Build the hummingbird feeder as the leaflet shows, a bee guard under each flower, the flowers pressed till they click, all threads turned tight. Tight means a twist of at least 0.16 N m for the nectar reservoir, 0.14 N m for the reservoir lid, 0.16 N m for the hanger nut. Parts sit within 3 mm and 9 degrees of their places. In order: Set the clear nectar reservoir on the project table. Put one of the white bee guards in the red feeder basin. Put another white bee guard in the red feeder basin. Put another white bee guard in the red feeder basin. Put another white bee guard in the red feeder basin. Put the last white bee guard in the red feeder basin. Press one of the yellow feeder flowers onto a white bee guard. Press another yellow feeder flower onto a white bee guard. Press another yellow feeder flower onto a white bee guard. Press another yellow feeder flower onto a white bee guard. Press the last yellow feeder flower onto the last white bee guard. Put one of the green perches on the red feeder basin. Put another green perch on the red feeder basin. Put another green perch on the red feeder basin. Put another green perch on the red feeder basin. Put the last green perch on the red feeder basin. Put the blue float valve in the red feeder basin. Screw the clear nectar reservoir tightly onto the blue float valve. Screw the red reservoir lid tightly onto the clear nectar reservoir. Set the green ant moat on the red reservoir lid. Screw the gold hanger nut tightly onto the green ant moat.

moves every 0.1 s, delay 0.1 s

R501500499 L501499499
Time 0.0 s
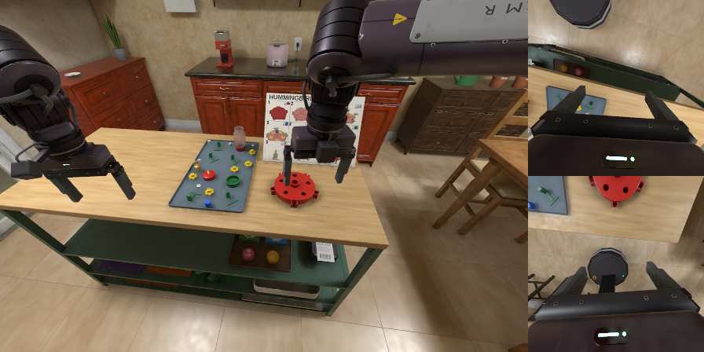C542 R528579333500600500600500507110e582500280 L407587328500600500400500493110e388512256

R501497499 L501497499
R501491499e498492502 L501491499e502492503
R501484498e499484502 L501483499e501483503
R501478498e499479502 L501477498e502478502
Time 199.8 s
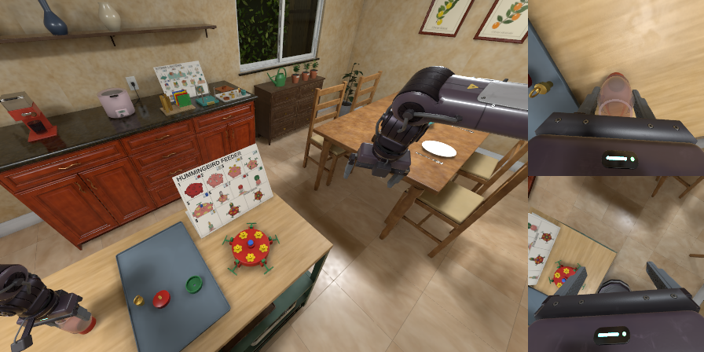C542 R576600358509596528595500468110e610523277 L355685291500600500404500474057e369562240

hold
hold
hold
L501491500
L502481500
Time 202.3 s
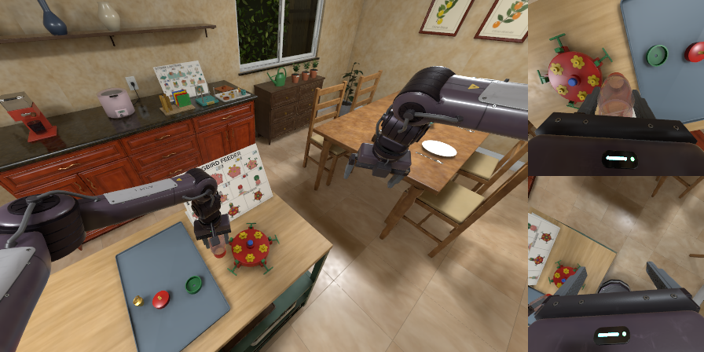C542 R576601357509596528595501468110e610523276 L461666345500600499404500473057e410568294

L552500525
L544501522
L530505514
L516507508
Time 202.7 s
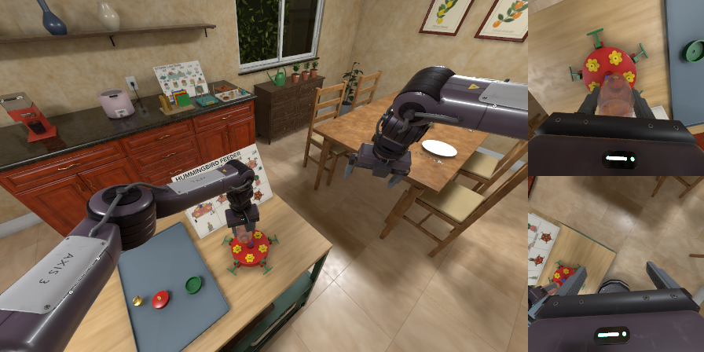C542 R576601357509596528595501468110e609523276 L482667356500600499404500474057e438570301

L505506503
L500504499
hold
hold
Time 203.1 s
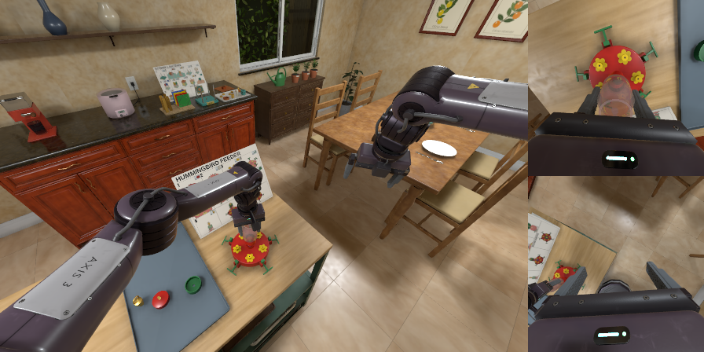C542 R576601357509596528595501468110e609523276 L485670358500600500404500474057e448572300

hold
hold
hold
L498499497
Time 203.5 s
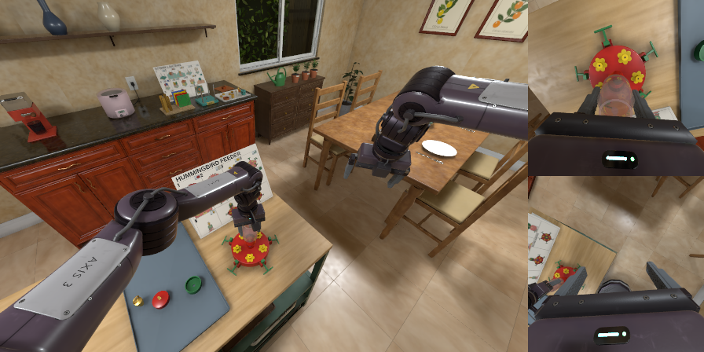C542 R576601357509596528595501468110e609523276 L486670358500600500404500474057e448572300

L496499496
L496499495
L497498496
hold
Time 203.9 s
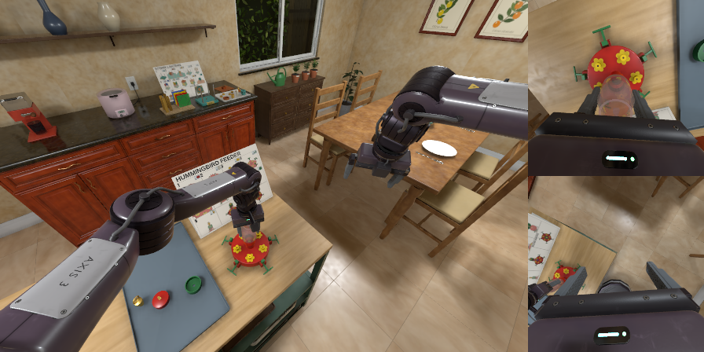C542 R576601357509596528595501468110e609523276 L485670357500600500404500473057e446572300

hold
hold
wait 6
L498501498
L499503498
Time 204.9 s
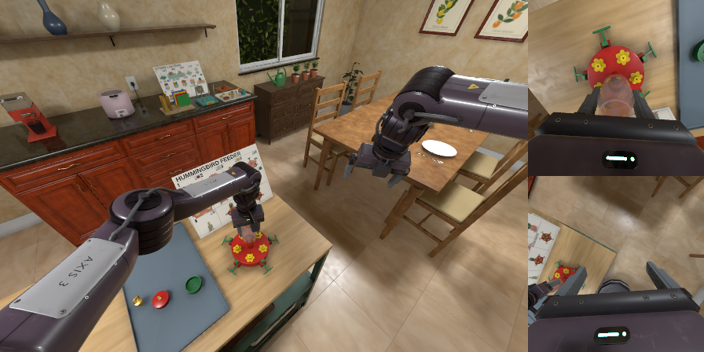C542 R576601357509596528595501468110e609523276 L485670357500600500404500473057e446572300

L499506497501500500500
L499508497
L498508497
L499506497
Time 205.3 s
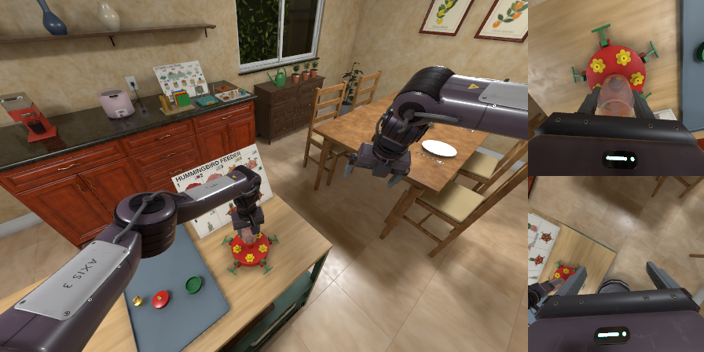C542 R576601357509596528595501468110e609523276 L485674357500600501404500474057e447574300

L498503498
L499503497
hold
hold
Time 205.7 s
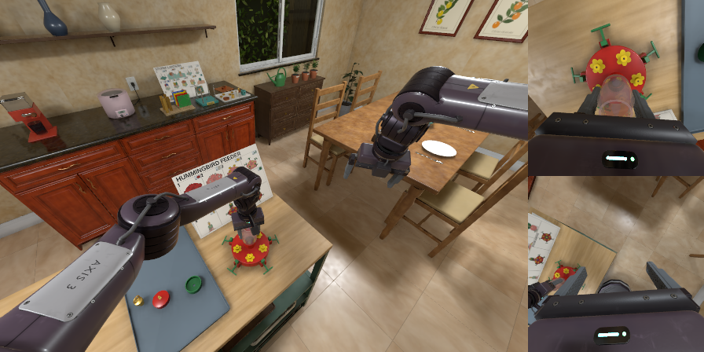C542 R576601358509596528595501468110e609523277 L485674358500600501404500473057e448575300

L499499497
L499495497
L498494498
hold
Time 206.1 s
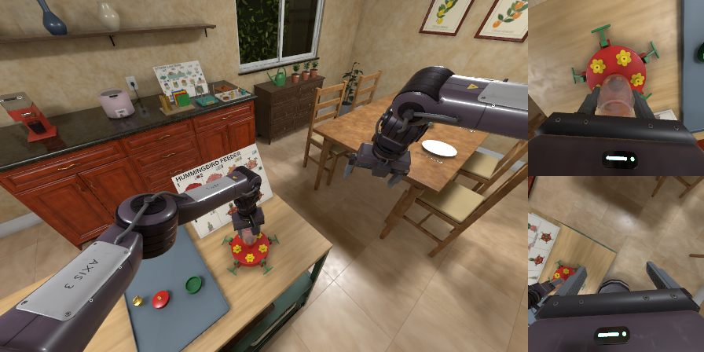C542 R576601357509596528595501468110e609523276 L485673357500600500404500474057e448574299

hold
L499498497
hold
hold
hold
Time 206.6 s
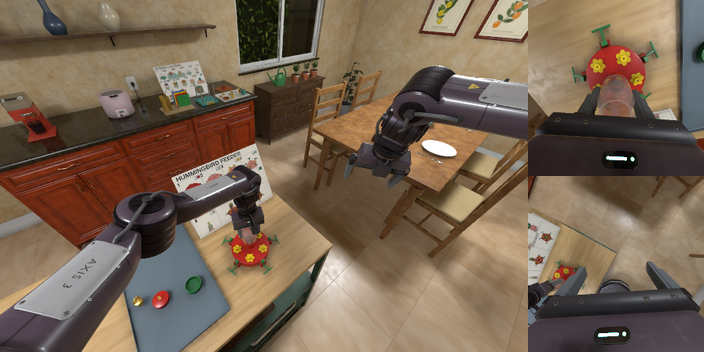C542 R576601357509596528595501468110e609523276 L485673357500600501404500473057e447574300

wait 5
L499499497
L499500497
L499502497
L499503497501500500500
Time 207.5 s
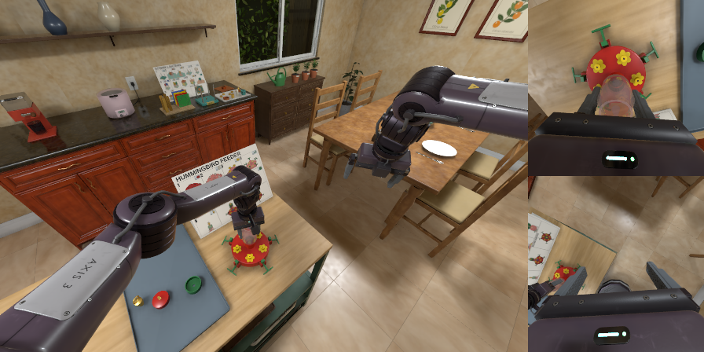C542 R576601357509596528595501468110e609523276 L485673357500600501404500473057e447574300

L498503498
L498502498
L499501497
hold
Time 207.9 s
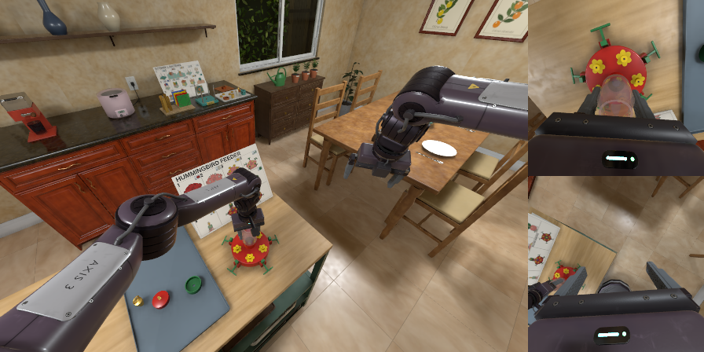C542 R576601357509596528595501468110e609523276 L485675357500600501404500473057e447575299

hold
hold
L499499498
L499500498
L498501498
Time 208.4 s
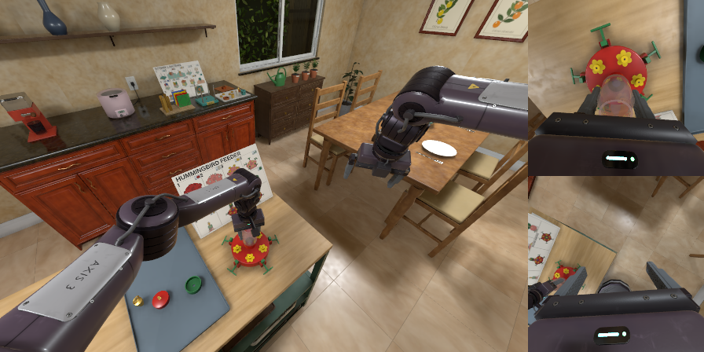C542 R576601357509596528595501468110e609523276 L485675357500600501404500473057e448575299

L498501497500503500500
L499501497500515500500
L499501497500529500500
L499501497500542500500
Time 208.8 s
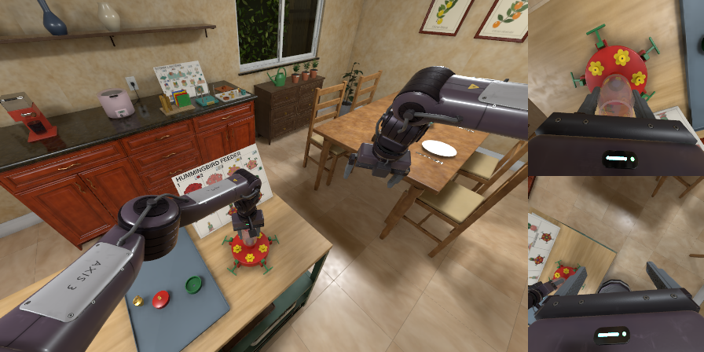C542 R576601357509596528595501468110e609523276 L485676358500600501401500489057e448575300

L499501497500551500500e505490501
L498501497500555500500
L498501497500556500500
L498501497500556500500
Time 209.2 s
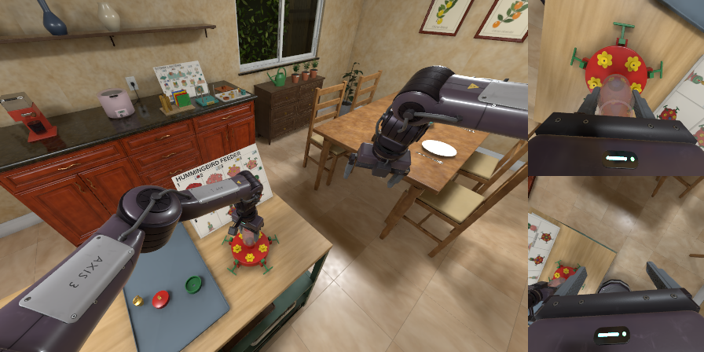C542 R576601357509596528595501468110e609523276 L485676358501600501421500561057e448571301

L498501497500556500500e506499498
L498501497500556500500e506505497
L498501497500555500500e507505497
L498501497500555500500e507505497
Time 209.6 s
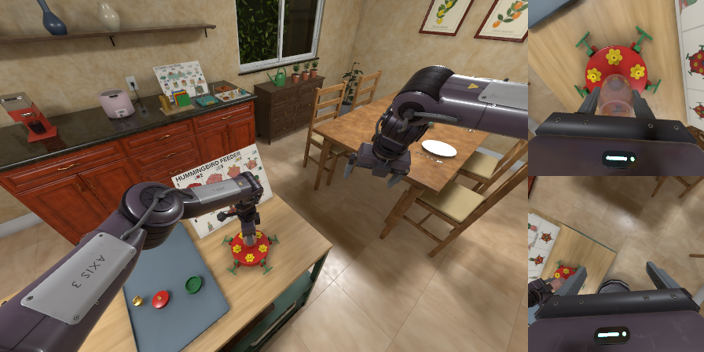C542 R576601357509596528595501468110e609523276 L485676358501600500494500600057e449569301

L498501497500556500500e507506497
L498501497500556499500e507506498
L498501497500555499500e508505499
L498501497500555500500e509505497
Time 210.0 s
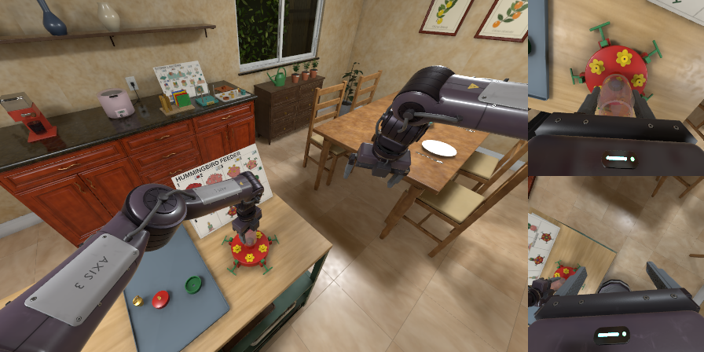C542 R576601357509596528595501468110e609523276 L485676358501600499571500570057e450570301

L498501497500556500500e509505497
L498501497500555499500e507504498
L498501498500555500500e508505497
L498501498500556500500e508505497
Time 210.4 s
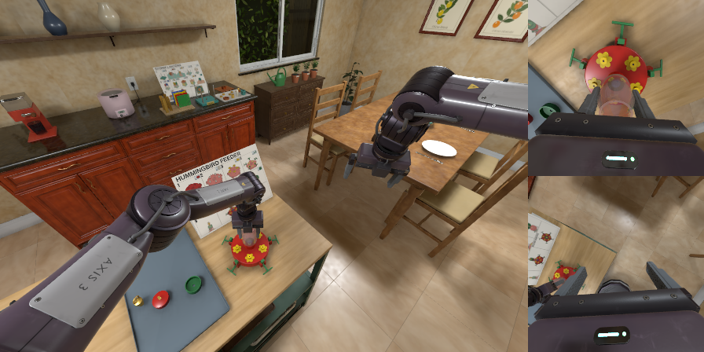C542 R576601357509596528595501468110e609523276 L485676358500600498600500494057e452570300

L499501498500556499500e506504498
L499501498500555499500e505504498
L499501498500555499500e504504498
L499501497500555499500e503504500
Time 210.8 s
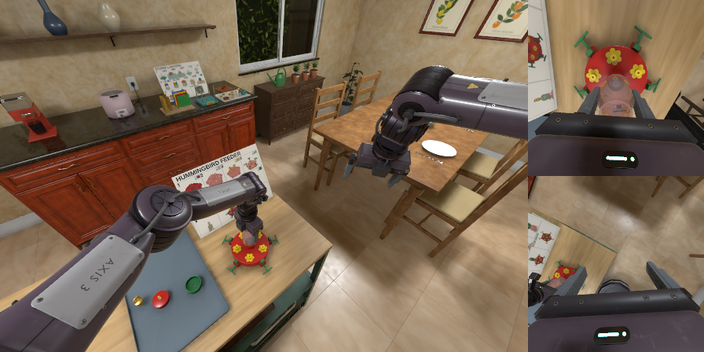C542 R576601358509596528595501468110e609523277 L485676358499600499561500421057e453570301

L499501497500555499500e502503500
L499501497500556499500e501503500
L499500497500555500500
L499500497500553500500
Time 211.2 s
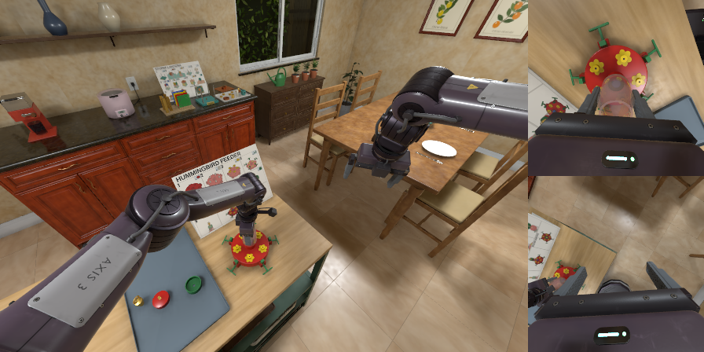C542 R576601358509596528595501468110e609523276 L485677358498600501481500402057e452570301

L499499497499548500500
L499498497499534500500
L499498497500518500511
L498498498500507500500
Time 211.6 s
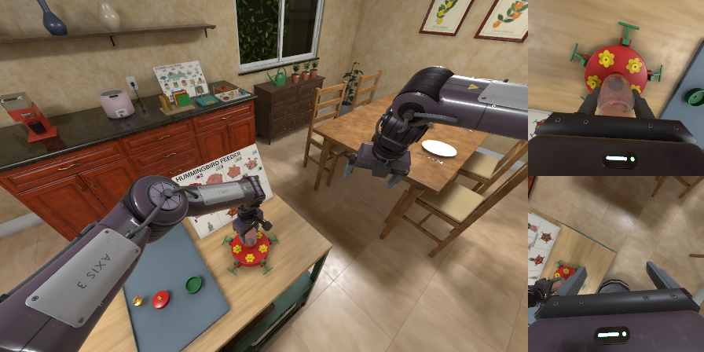C542 R576601357509596528595501468110e609523276 L485677357499600501428500431057e452565301

L498498498
hold
L499498498500500500500
hold
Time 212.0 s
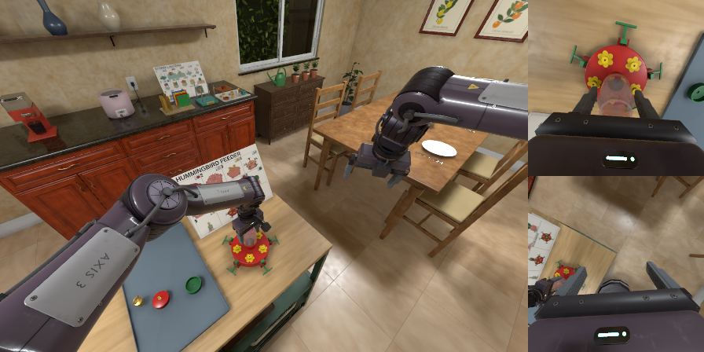C542 R576601357509596528595501468110e609523276 L485676357499600501425500433068e452565301

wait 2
L498500497
hold
L499499498500495500500
L499499498499486499500
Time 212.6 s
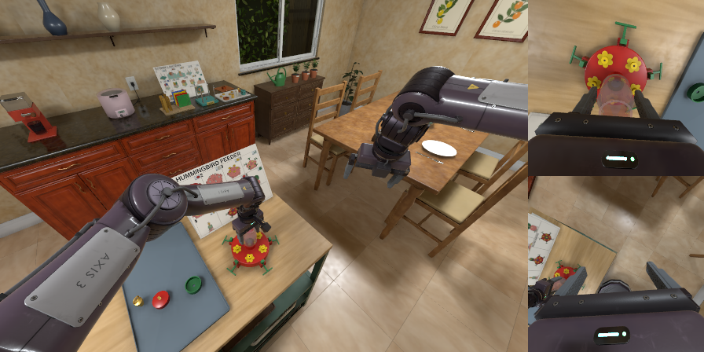C542 R576601357509596528595501468110e609523276 L485677357499600501425500433068e452565301

L499499498499473499500
L498499498500457499500
L498500497500448500500
L497500497500445500500
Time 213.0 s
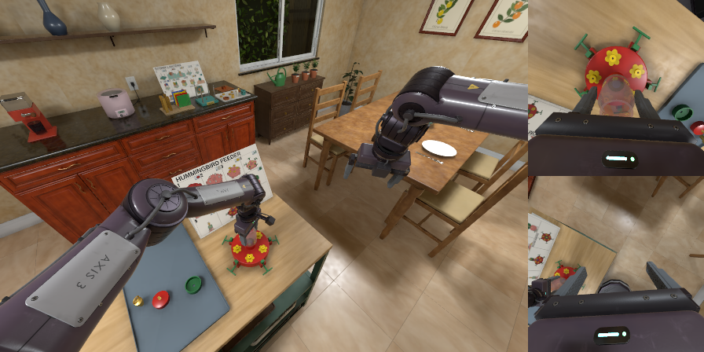C542 R576601357509596528595501468110e609523276 L485676357500600500459500409068e451568301

L499499497500444500500
L499499498500444500500
L499499497500444500500
L499499497500444500500
